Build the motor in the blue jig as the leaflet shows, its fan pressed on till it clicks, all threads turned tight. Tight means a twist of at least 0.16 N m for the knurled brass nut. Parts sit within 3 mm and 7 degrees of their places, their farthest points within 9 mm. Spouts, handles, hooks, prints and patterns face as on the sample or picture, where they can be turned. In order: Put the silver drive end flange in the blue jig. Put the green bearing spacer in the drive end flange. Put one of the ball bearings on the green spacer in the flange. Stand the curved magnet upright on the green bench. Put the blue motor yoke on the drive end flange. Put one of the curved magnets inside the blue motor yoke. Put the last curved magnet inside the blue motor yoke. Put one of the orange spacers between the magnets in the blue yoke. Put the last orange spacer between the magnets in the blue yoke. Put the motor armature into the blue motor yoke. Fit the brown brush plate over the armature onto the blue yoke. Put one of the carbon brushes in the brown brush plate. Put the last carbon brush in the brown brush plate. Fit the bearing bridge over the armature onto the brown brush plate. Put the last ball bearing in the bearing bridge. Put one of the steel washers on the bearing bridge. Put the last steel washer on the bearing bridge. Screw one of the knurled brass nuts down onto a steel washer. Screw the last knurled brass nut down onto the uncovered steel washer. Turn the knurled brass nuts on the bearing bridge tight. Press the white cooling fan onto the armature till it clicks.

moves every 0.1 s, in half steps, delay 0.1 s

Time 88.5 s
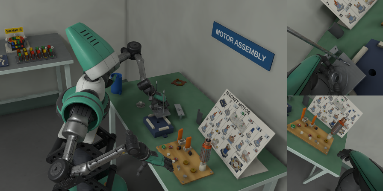C533 R521749484500600500594500535096t516477618i521616618m504617619r488617616l472613596e427743472 L534774632497599511402499478017t516475607i517430608m506455563r490456556l478458551e492709706

L492496440
L491498445
L495498452500498500500
L496498458
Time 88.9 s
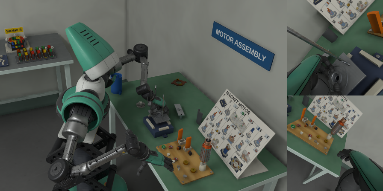C533 R521749484500600500594500535096t516477618i521616618m504617619r488617616l472613596e427743472 L532774620497599511403500477017t516475607i517430608m506455563r490456556l478458551e503708694

L495498466
L497498474
L497498484
L498496490
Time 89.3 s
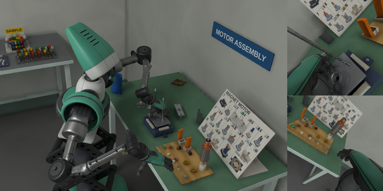C533 R521749484500600500594500535096t516477618i521616618m504617619r488617616l472613596e427743472 L532775613497599511403499476017t516475607i517430608m506455563r490456556l478458551e508708686

hold
hold
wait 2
L500502500500498500500
L500508502500494500500
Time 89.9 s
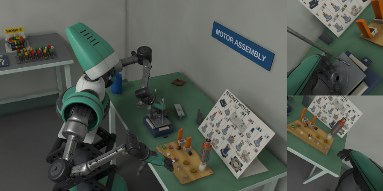C533 R521749484500600500594500535096t516477618i521616618m504617619r488617616l472613596e427743472 L532775612497599511403499476017t516475607i517430608m506455563r490456556l478458551e509708685

L498512502
L498512500
L500512500498500500500
L500510500496500503500
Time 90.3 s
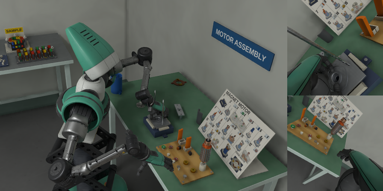C533 R521749484500600500594500535096t516477618i521616618m504617619r488617616l472613596e427743472 L532777613496599511404499474017t516475607i517430608m506455563r490456556l478458551e510709684

L500508502495500505500
L502504502493500505500
hold
L500500500
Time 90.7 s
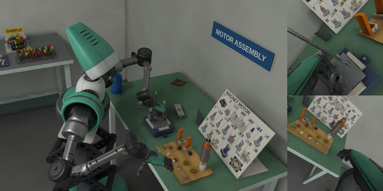C533 R521749484500600500594500535096t516477618i521616618m504617619r488617616l472613596e427743472 L532780613493599508404495474017t516475607i517430608m506455563r490456556l478458551e509710686

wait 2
L498502500t501486494i503513495
L498500500t501500500i500501500
Lt500501500i500499500
Lt499502500i499498500
Lt499503500i499497500
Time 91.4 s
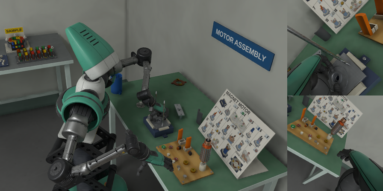C533 R521749484500600500594500535096t516477618i521616618m504617619r488617616l472613596e427743472 L532780613493600507404495474019t516475607i517429609m506455563r490456556l478458551e509711686

Lt499503500i499497500
Lt500503500i500496500
Lt501500499i500501499m500501505r500502505l501502504
L500492502t501497499i500503499m500501511r500503510l501503509
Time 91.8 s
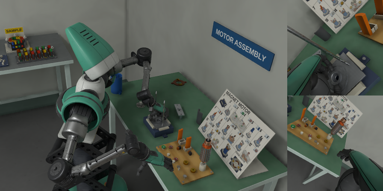C533 R521749484500600500594500535096t516477618i521616618m504617619r488617616l472613596e427743472 L532780613493600507404495474023t516479607i516426608m506455563r490457556l478458551e509711686

L500480500t501492498i501508498m500501508r500502507l501502506
L488472492t501488496i502511496m500500501r500500501l500500501
L472472481500502500500t500502500i500499500m500500499r500500499l500500499
L448482463500506500500i499495502m500500503r500500502l500500502
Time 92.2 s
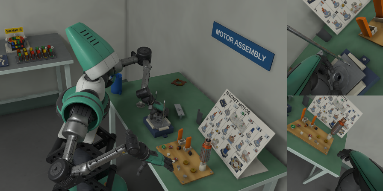C533 R521749484500600500594500535096t516477618i521616618m504617619r488617616l472613596e427743472 L530776612493600507404495474009t517470604i518436605m506457571r490459563l479460557e508709686

L427498447502510500500t500507502r500501503l500501502
L418506434502512500500r500500502l500500502e533492418
L420508426502514500500r500500501e531476398
L449510416504516497500e528480393
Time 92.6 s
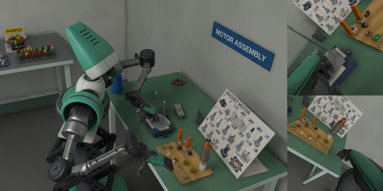C533 R521749484500600500594500535096t516477618i521616618m504617619r488617616l472613596e427743472 L515775600494599508402496481019t517477606i517429608m506457574r490460566l478461559e514708675

L488512409504518497500e519500400
L531510410502516500500e510504425
L562506421502514500500e504502448
L580506431502514500500e503514463
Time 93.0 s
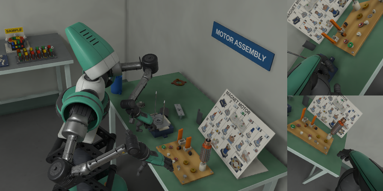C533 R521749484500600500594500535096t516477618i521616618m504617619r488617616l472613596e427743472 L514777581497599512400498493019t517477606i517429608m506457574r490459566l478461559e517706653

L587504436500514498500e502522471
L587506442500512498500e501516471
L579506448500510498500
L558508464500508498500
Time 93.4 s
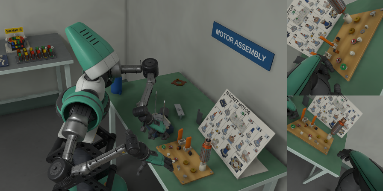C533 R521749484500600500594500535096t516477618i521616618m504617619r488617616l472613596e427742472 L532779568498599514400498502019t517477606i517429608m506457574r490459566l478461559e518709645

L531516484
L513516495
hold
L500500502
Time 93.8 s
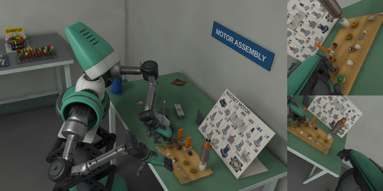C533 R521749484500600500594500535096t516477618i521616618m504617619r488617616l472613596e427742472 L538782564499599514400498505019t517477606i517429608m506457574r490459566l478461559e518711641

hold
hold
hold
L500508500
L500518500502502498500
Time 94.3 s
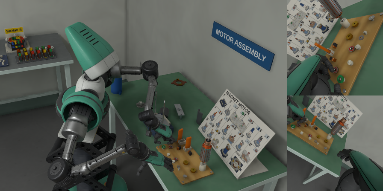C533 R521749484500600500594500535096t516477618i521616618m504617619r488617616l472613596e427742472 L538782564499599513400499505019t517477606i517429608m506457574r490459566l478461559e518711642

L500526500
L500526500
L500520500
L500512500
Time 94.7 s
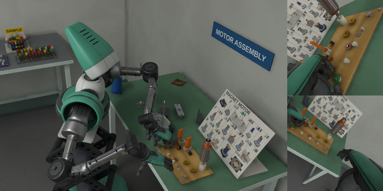C533 R521749484500600500594500535096t516477618i521616618m504617619r488617616l472613596e427742472 L538787564500599514400500506019t517477606i517429608m506457574r490459566l478461559e518713640

hold
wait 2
Lt500495500i500505500
hold
Li501505500
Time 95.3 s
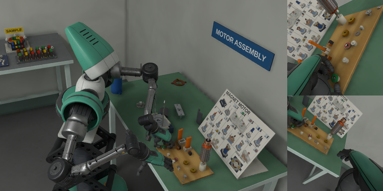C533 R521749484500600500594500535096t516477618i521616618m504617619r488617616l472613596e427742472 L538788564500599514400500506018t517476606i517430608m506457574r490459566l478461559e518714640

Li501505500
Lt500499500i500505500
Lt500498500i500505500
Lt501497500i501505500
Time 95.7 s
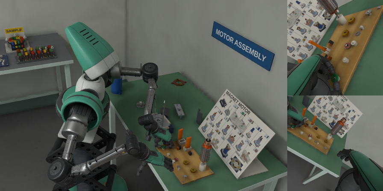C533 R521749484500600500594500535096t516477618i521616618m504617619r488617616l472613596e427742472 L538788564500599514400500506010t517472606i518437608m506457574r490459566l478461559e518714640

Lt500499499i500502499m500500499r500500499
Li500502498m500500497r500500497l500500498
Lt500496498i500504498l501500497
Lm500500497r500500497
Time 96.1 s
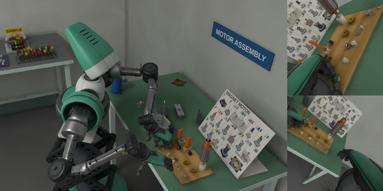C533 R521749484500600500594500535096t516477618i521616618m504617619r488617616l472613596e427742472 L538788564500599514400500506009t517471606i518439608m506457572r490459564l478461558e518713640

Lm500500497r500500497l501499498
Li501504498m500500497l500499498
Lt500498499m500500497r500499498
Lr499499498l500499498
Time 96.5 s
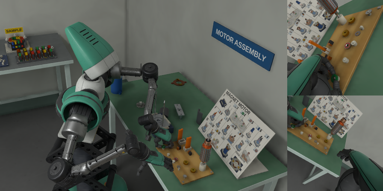C533 R521749484500600500594500535096t516477618i521616618m504617619r488617616l472613596e427742472 L538788564500599514400500506007t517469606i518439608m506457569r490459561l479460555e518714640

L500494500i501505498m500499498
L500484502r500499498
L487478509500498500500l500500499
L468478523500494500500m500500499
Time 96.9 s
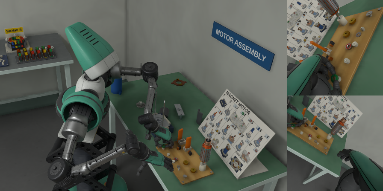C533 R521749484500600500594500535096t516477618i521616618m504617619r488617616l472613596e427742472 L538786564501599514400500506007t518469606i518439608m506456566r490458559l479459553e518713641

L444482537500490500500
L426484551500486500500t500498499m500500499
L416488561500482500500m500500499
L415490564500480502500r499500499l500500499
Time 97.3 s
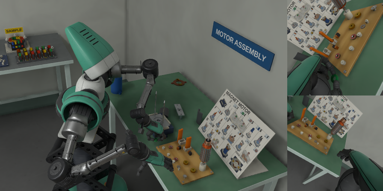C533 R521749484500600500594500535096t516477618i521616618m504617619r488617616l472613596e427742472 L525782573500599513400500497007t518469607i518439608m506456565r490458558l478459553e518710645

L422488570502480502500
L436484580502478502500e497484535
L468482588502476502500e491450547
L512482591502474502500e481424561
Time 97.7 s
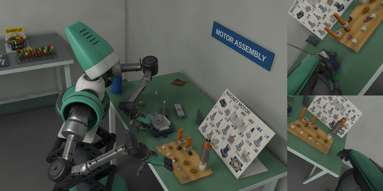C533 R521749484500600500594500535096t516477618i521616618m504617619r488617616l472613596e426742472 L510779589497599513402500482007t518469607i518439608m506456565r490458557l478459552e518708652

Re500500500 L549482586502474502500e473430570
L575482573500478502500e472458577
L581482562500482500500
L574490557502484502500
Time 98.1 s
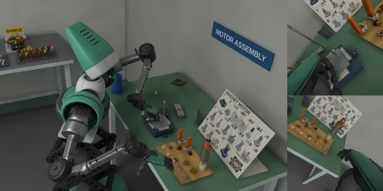C533 R521749484500600500594500535096t516477618i521616618m504617619r488617616l472613596e427742472 L522776606494599513406499465007t518469607i518439608m506456565r490458557l478459552e513695667

L559496541502488500500
L530512521
L509516506
hold
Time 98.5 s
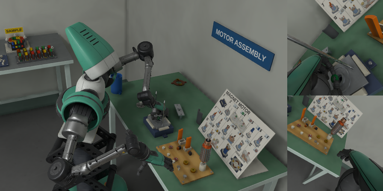C533 R521749484500600500594500535096t516477618i521616618m504617619r488617616l472613596e427743472 L532776613493599513409499459007t518469607i518439608m506456565r490458557l478459552e510696676

L500502500
hold
hold
L500504498
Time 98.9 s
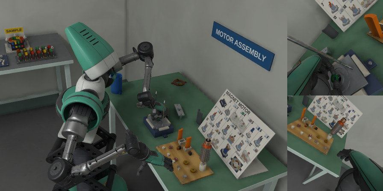C533 R521749484500600500594500535096t516477618i521616618m504617619r488617616l472613596e427743472 L532777613494599513409500459007t518469607i518439608m506456565r490458557l478459552e511696675

L500508498498500500500
L500508498
L500508500
hold
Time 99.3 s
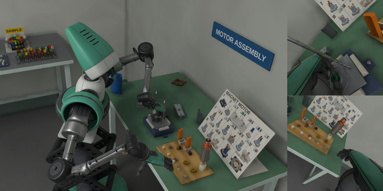C533 R521749484500600500594500535096t516477618i521616618m504617619r488617616l472613596e427743472 L532779612493599512409499459007t518469607i518439608m506456565r490458557l478459552e511697675

hold
Li500503499
Lt500499500i500501500
Lt500501500i500499500
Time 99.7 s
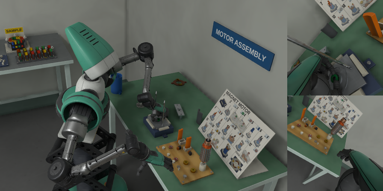C533 R521749484500600500594500535096t516477618i521616618m504617619r488617616l472613596e427743472 L532779613494599512409499459007t518469607i518439607m506456565r490458557l478459552e511697675

Lt500502500i500499500
Lt500503500i500498500
L500502500t500503500i500497500
Lt499506501i499492501m500500501r500500501l500500501
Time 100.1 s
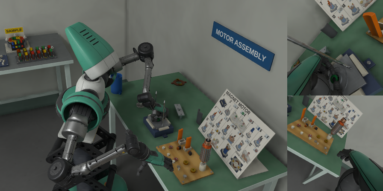C533 R521749484500600500594500535096t516477618i521616618m504617619r488617616l472613596e427743472 L532779613494599512409499459010t518472607i518438607m506456565r490458557l478459552e511697675

Lt499508502i498490501m500501505r500500502
Lt499507501i498491501m500500506r500502506l501503503
Lt500504499i499493501m500500506r500501505l501502504
Lt500499499i500500499m500500504
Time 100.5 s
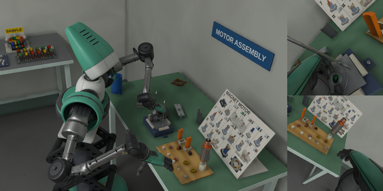C533 R521749484500600500594500535096t516477618i521616618m504617619r488617616l472613596e427743472 L532779613493599512409499459023t517479608i517428608m506456570r490460561l478461555e511697675

Lt500497499i500503500m500500503r500500502
Lr500500502l501500502
Lr500500502
Ll500500502
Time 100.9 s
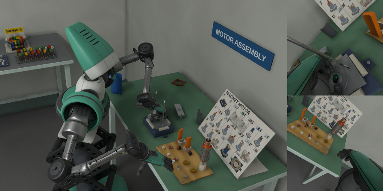C533 R521749484500600500594500535096t516477618i521616618m504617619r488617616l472613596e427743472 L532779612493599512409499459019t517477606i517430608m506456574r490459565l479461558e511697675

L500498500r500500501
L500488500
L495480497
L479484484500496500500
L459492467500494500500
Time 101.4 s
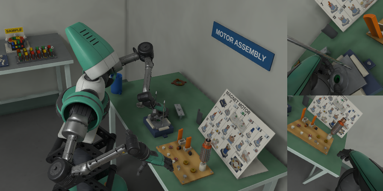C533 R521749484500600500594500535096t516477618i521616618m504617619r488617616l472613596e427743472 L532777612493599512409499459019t517477606i517430608m506456574r490459566l478461559e511696675

L439500451500492500500
L429506437500490500500e522502414
L436510423500486500500e517490391
L457510415500484502500e508492384
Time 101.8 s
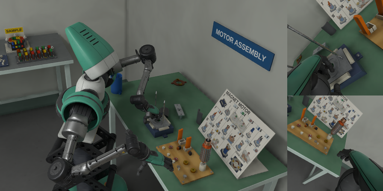C533 R521749484500600500594500535096t516477618i521616618m504617619r488617616l472613596e427743472 L520777603493599512411499454019t517477606i517430608m506456574r490459566l478461559e514697663

L500510414500484502500e504508405
L544510420500484500500e504526428
L572508431500486500500e501526443
L586508440498488500500e503540455
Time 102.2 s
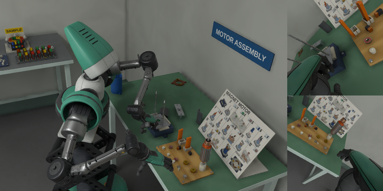C533 R521749484501600500594500535096t516477618i521616618m504617619r488617616l472613596e426742472 L519779585492599512418500443019t517477606i517430608m506456574r490459566l478461559e515698641

L593500445498490498500e503552465
L590508450500490500500e503576465
L585504455500490498500e497568462
L574508463500492498500e492558459
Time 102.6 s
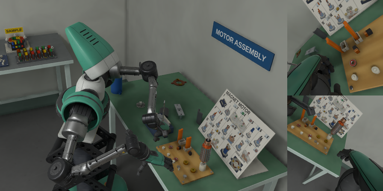C533 R521749484501600500594500535096t516477618i521616618m504617619r488617616l472613596e427742472 L537780571490599511423499436019t517477606i517430608m506456574r490459566l478461559e516709632

L549512478500494498500e493542473
L523518491e496530489
L508512500
L502504502
